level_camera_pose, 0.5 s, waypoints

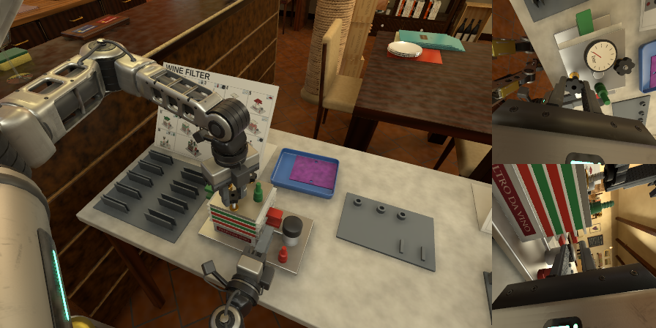R 44 566 346, 41 0 91, 1 -100 0, 21. L -35 486 397, 0 100 0, 81 0 58, 29. Base. Camera 662, -1 70 72, 100 1 0
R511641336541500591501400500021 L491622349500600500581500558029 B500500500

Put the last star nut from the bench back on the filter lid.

L491624349500600501581500558000
